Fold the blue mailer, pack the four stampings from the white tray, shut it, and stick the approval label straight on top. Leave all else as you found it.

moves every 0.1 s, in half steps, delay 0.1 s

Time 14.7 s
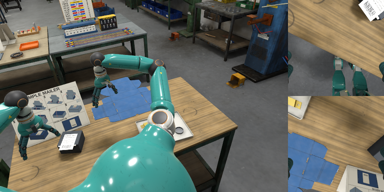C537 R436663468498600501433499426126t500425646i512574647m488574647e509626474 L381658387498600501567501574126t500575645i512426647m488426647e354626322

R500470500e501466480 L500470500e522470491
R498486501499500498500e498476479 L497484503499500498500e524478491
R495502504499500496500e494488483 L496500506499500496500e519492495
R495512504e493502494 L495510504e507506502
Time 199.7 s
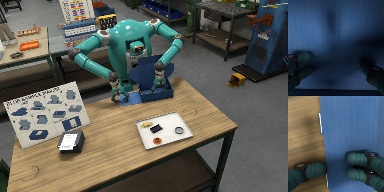C537 R442733547512599509598487518027t500478628i512522631m488522630e374639563 L516729560500600501599500517071t500545645i512457646m488457645e558647616

Rt500496504 L505526502503498490500i500496502m500495502
Li500495502
Rt500495505m500501502 L503526501m500495502
L503526501i500495502
Rt500495505m500502502 Lm500495502
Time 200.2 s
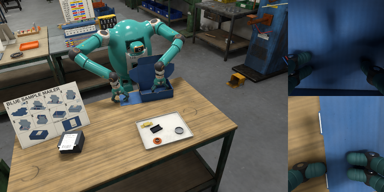C537 R442733547512599509598487518027t500478628i512522631m488522630e374639563 L516729560500600500599500517073t500546645i512456646m488456646e559647617

R506504498 Li500495502
R511500500t500495506 Li500495502m500494502
R515500501t500495505
R518502502502500495500m500500499 Li500494502
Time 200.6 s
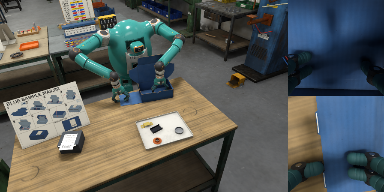C537 R444732547511599509598487517031t500474631i512522631m488523632e374639563 L516728560499600500599500517073t500546645i512456647m488456647e559647617

R513498501505500479500t500499502m500499499
R509492501508500460500 Lm500493502
R504488500512500446500t500504501 Li500494501
R504484500511500440500t500506500
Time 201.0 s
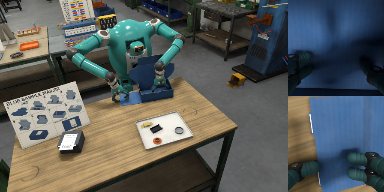C537 R445730548530595513594469516037t500469633i512522631m488523631e369639566 L516728560500600500599500517073t500546645i512456647m488456647e559647617

R506480498509500450500t500509498 Li500493501
R508480499507500461500t500511497 Lm500492501
R515478499506500470500t500512496
R524474501504500477500t500513495 Li500492500
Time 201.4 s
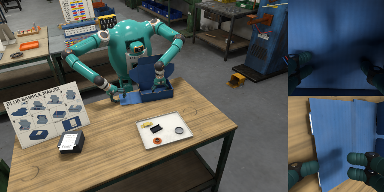C537 R444725548557580517579440513037t500469633i512522631m488523631e357642574 L516728560500600500599500517073t500546645i512456647m488456647e559647617

R541478506502500489500t500514495e507498495 Lm500491500
R552486512501498502500t500513496e526490479
R554498513498496522500t500507499 Li500491500
R534504504494500541500t500497501 Lm500491500
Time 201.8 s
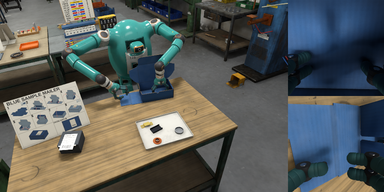C537 R452722549559579518578439514023t500482628i512522631m488523631e358642573 L517728560500600500599500517074t500546645i512455646m488455647e559647617

R517502500494502530500t500494502 Lm500492501
Rt500494502 Lm500492501
hold
hold
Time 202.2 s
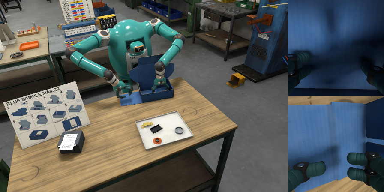C537 R454722550544588515587454515028t500477629i512522631m488523631e366638567 L517728560500600500599500517074t500546645i512454646m488455646e559647617

Li500493501
hold
R500502496
R498502494
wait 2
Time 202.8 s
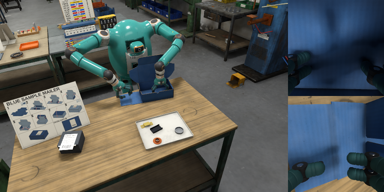C537 R454722550545588515587453515029t500477630i512522631m488523631e366638568 L517728560500600500599500517074t500546645i512455646m488455646e559647617

Li500494501
hold
R480506499499498515500
R446510504494498541500
R436522501491500550500
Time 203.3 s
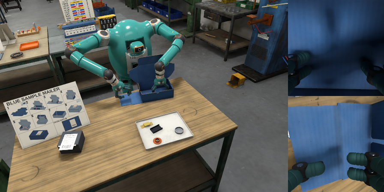C537 R448723550531594513593467517029t500477630i512522631m488523631e367635567 L517728560500600500599500517074t500546645i512455646m488455646e559647617

R450540493493500539500
R474548493497500525500
R492542497 Li500494502m500491502
R504528499
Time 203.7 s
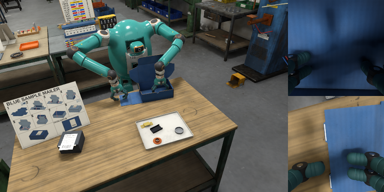C537 R441730550512599510598486517029t500477630i512522631m488523631e371636565 L517728560500600500599500517074t500546645i512455646m488455646e559647617

R513514499
R517504500 Li500493501m500490501
R518504502e516498492
R515504501
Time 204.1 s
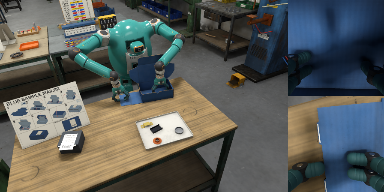C537 R443732550512599509598487517029t500476629i512522631m488523631e374638563 L517728560500600500599500517074t500546645i512455647m488456647e559647617

hold
Lm500490500
hold
Rt500504501 Li500493500m500489500
R506502500502500493500
R506498500502500484500t500505500
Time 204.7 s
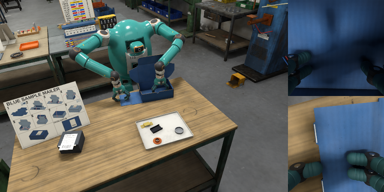C537 R444732550511599509598487517032t500474629i512522631m488523631e375638563 L517728560500600500599500517074t500546645i512455647m488456647e559647617

R506496500506498476500
R508494499506498472500t500506499 Lm500489500
R508492499506500470500t500507498
R509488501506500466500t500508498
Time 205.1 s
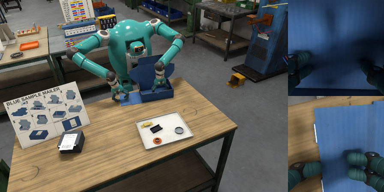C537 R444731550525596512595474517032t500473631i512522631m488523631e369638566 L517728560500600500599500517074t500546645i512455646m488456646e559647617

R509488501506500466500t500509497
R510488498506500466500t500510497 Li500493501
R511490500504500473500t500511496
R513496499502500484500 Li500492501
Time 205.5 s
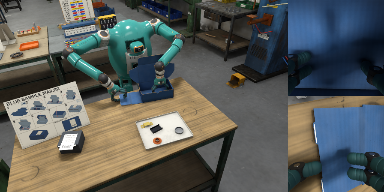C537 R444728550548586516585450515033t500473631i512522631m488523631e359640572 L517728560501600500599499517074t500546645i512455646m488456646e559647617

Rt500512496 Lm500488501
R517498500t500511496
Rt500511496
R517494500500498489500t500511497
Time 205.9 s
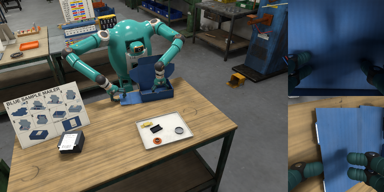C537 R443728550551585516584447514030t500475629i512522631m488523631e358640573 L517728560501600500599499517074t500546645i512455646m488456646e559647617

R513488499504498477500
R513482499506500470500
R516476498505500468500
R519474499504498471500t500503502
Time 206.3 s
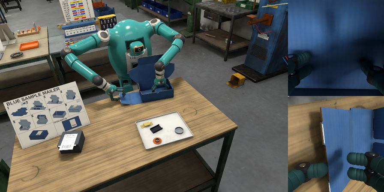C537 R444725550561577518576437513024t500482626i512522631m488523631e355642576 L517728560501600500599499517074t500546645i512455646m488455646e559647617

R521474498504498477500t500500504 Lm500488500
R523476500504500483500t500497505
R526478501502500489500t500495505e503498497
R528484500t500493505
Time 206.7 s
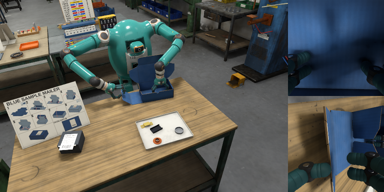C537 R447718551573565520565425511020t500485626i512522631m488523631e352644578 L517728560500600500599499517074t500546645i512455646m488455646e559647617

R530490499501500502500t500492505 Lm500488501
R530500499498500511500t500491506
R529512497496498523500t500490506
R526526494496498534500t500489507
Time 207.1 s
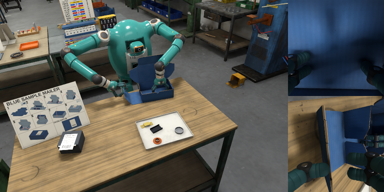C537 R451715551571567520567426512022t500483626i512522631m488523631e354641576 L517728560501600500598499517074t500546645i512455646m488455646e559647617

R522536491494500545500t500490505
R511526489493500539500t500495501
R503512492496500519500t500498500
Rt500501499 Li500494501
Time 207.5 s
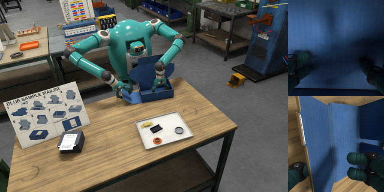C537 R455721550548586516585450515035t500470633i512522631m488523631e366638568 L517728560500600500599500517075t500546645i512454647m488454647e559647617

Rt500503498
Rt500504498
Rt500505497
Li500494501
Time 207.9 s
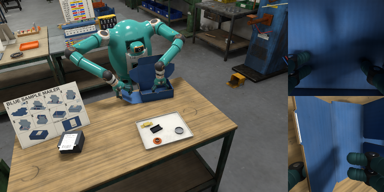C537 R455721550548587516585450515033t500472632i512522631m488523631e366638568 L517728560500600500599500517075t500546645i512454647m488455647e559647617

Rt500502498i500499500m500499500
Ri500495500m500495500 Lm500489500
Li500495501
Ri500495500m500495500
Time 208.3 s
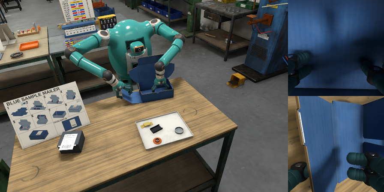C537 R455721550548586516585450515030t500475630i512521631m488522631e366638568 L517728560500600500599500517075t500546645i512454647m488455647e559647617

Ri500495500m500495500
Ri500495500m500495500
Ri500495500m500495500
Ri500495500m500495500
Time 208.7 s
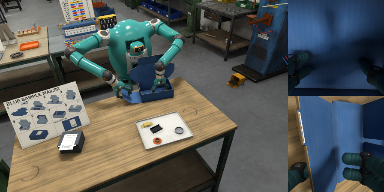C537 R455721550548586516585450515023t500475630i512514631m488515631e366638568 L517728560500600500599500517074t500546645i512454647m488455646e559647617

Ri500495500m500495500
Ri500495500m500495500 Lm500489501
Ri500495500m500495500
Ri500495500m500495500
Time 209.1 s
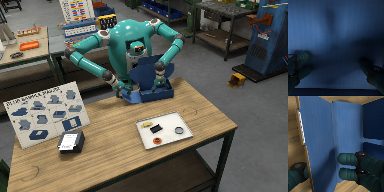C537 R455721550548586516585450515017t500475630i512509631m488509631e366638568 L517728560500600500599500517074t500546645i512455647m488455646e559647617

Rt500506499i500499499m500499499 Li500495501
Rt500510497i500497497m500497497
Rt500514495i500495496m500495496 Li500495501
Rt500514494i500492495m500493495
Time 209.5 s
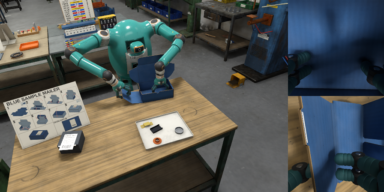C537 R455721550548586516585450515011t500478629i512506630m488506630e366638568 L517728560500600500599500517074t500546645i512455647m488455647e559647617

Ri500494496
Rt500509497i500492497m500492497
hold
Rt500509496i500491496m500491496
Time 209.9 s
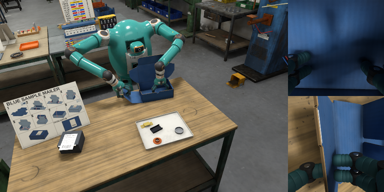C537 R455721550548586516585450515000t500487626i512503628m488503628e366638568 L517728560500600500599500517074t500546645i512455647m488455647e559647617

Rt500510495i500490495m500490495
Rt500511495
Ri500490494m500490494 Li500496501
hold
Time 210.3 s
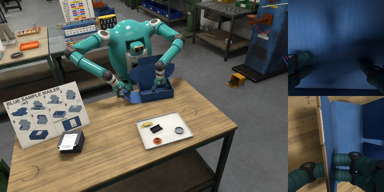C537 R455721550548586516585450515000t500487628i512502630m488503630e366638568 L517728560500600500599500517074t500546645i512455647m488455647e559647617

hold
R504500499499500513500
R509496501497500525500e537476479 Lm500489500
R518488502495500532500e552470474
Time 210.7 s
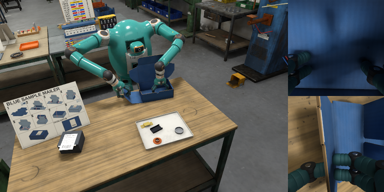C537 R455721550542589515588456516000t500487628i512502630m488503630e369635566 L517728560500600500599500517074t500546645i512455647m488455647e559647617

R525480503494500534500e562472472
R529470504495500532500e565472475
R534462504496500529500e566470477
R538460505496500523500e566472481
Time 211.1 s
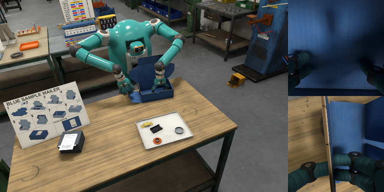C537 R459717550522597511595476517000t500487628i512502630m488502630e379631561 L517728560500600500599500517074t500546645i512455646m488455646e559647617

R543464507496500519500 Li500495501
R550466507499500513500
R554474507500500511500
R557480508500500506500
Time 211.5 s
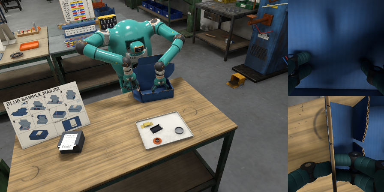C537 R467708552507599508598491518000t500487628i512502630m488502630e393625558 L517728560500600500599500517074t500546645i512455646m488455646e559647617

R559488508500500504500 Lm500488500
R554496507
R547502506 Lm500488501
R529506502
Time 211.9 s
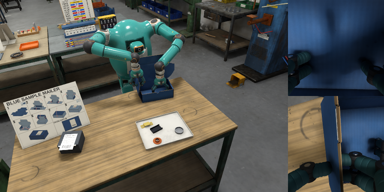C537 R478704554502600507598497518000t500486628i512503631m488503630e406624557 L517728560500600500598500517074t500546645i512455646m488455646e559647617

hold
Ri500488492m500489493 Li500496502
R498510494
R477510492503500492500
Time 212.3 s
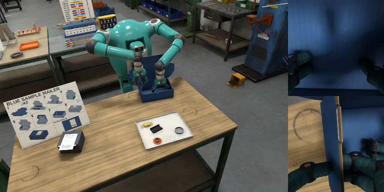C537 R482703555502600507598496518000t500486628i512503631m488503630e409624557 L517728560500600500598500517074t500546645i512455646m488455646e559647617

R452510486504500483500e425500505
R432518483505500474500
R424526482506500466500 Li500496501
R432532483508500460500 Lm500489500
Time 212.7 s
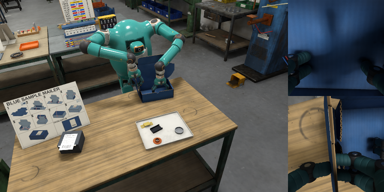C537 R473704553512599509597486518000t500486628i512502630m488502630e395624558 L517728560500600500598500517074t500546645i512455647m488454647e559647617

R446530487509500462500
R469520491504500477500
R490506495501500491500
Lm500491500
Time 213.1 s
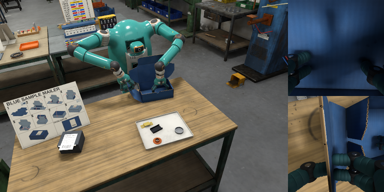C537 R462710551536592514591462517000t500487629i512501630m488502630e374630564 L517728560500600500599500517075t500546645i512455647m488453647e559647617

R499502496
Rt500508496i500492495m500492495 Lm500493501
R497504497501500497500t500503498i500497498m500497498
R497504497t500499500i500501500m500501500 Lm500494501
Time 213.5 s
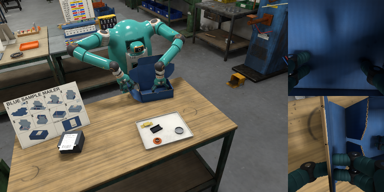C537 R462709551537592514591461517000t500487629i512501630m488502630e373630564 L517728560500600500599500517076t500546645i512454647m488452647e559647617

R497504497t500498500i500502500m500502500 Li500497501
R497498497t500497500i500503500m500503500 Lm500495501
R490478495t500496500i500504500m500504500
R483458494t500488501i500517500m500517500
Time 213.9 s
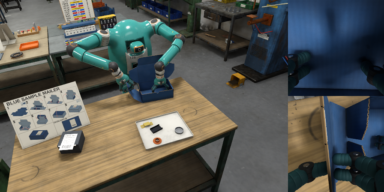C537 R461709551538591514590460516003t500484629i512504630m488504630e371630565 L517728560500600500599500517075t500546645i512455647m488453647e559647617

R476446494t500489500i500518500m500518500 Lm500495501
R474448493502500499500t500494500 Lm500496501
R483470494t500501500
R494492496
